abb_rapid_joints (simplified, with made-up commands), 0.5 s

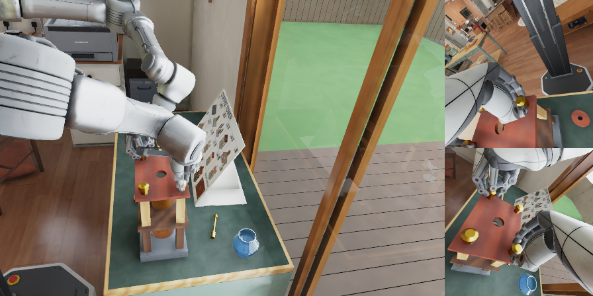R joints 90 62 -110 110 112 -21 -29, 607 -182 287, 0 0 -100, 28 96 0, 18, tips 16 33 134, 25 69 135, 7 67 135, -11 46 60. L joints 81 29 -81 93 121 -73 -83, 510 -36 287, 0 0 -100, 90 44 0, 19, tips 16 -33 134, 25 -68 135, 7 -68 135, -11 -46 60. Torso joints 923. Base. Camera 517 -844 866, 23 79 -57, 97 -22 9
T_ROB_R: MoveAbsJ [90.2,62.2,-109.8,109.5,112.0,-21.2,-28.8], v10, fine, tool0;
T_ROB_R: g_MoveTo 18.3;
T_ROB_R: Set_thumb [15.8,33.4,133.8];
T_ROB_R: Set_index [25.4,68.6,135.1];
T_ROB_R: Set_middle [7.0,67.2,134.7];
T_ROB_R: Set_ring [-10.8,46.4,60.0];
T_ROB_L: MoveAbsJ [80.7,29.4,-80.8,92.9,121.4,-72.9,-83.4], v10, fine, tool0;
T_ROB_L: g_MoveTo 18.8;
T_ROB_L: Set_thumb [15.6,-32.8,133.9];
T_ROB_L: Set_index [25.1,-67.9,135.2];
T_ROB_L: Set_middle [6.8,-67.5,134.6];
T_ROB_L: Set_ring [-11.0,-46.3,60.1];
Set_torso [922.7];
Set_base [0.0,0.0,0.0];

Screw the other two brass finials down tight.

T_ROB_R: MoveAbsJ [84.9,65.6,-110.8,116.0,63.9,-17.9,25.0], v60, fine, tool0;
T_ROB_R: g_MoveTo 3.2;
T_ROB_R: Set_thumb [17.8,57.3,125.2];
T_ROB_R: Set_index [23.4,56.6,131.3];
T_ROB_R: Set_middle [5.9,57.3,131.0];
T_ROB_R: Set_ring [-10.8,46.3,60.3];
T_ROB_L: MoveAbsJ [81.6,24.6,-80.6,87.8,121.5,-83.3,-96.4], v50, fine, tool0;
T_ROB_L: g_MoveTo 3.6;
T_ROB_L: Set_thumb [16.7,-57.0,125.3];
T_ROB_L: Set_index [23.3,-55.4,131.2];
T_ROB_L: Set_middle [6.4,-56.1,129.9];
T_ROB_L: Set_ring [-10.9,-46.2,60.3];
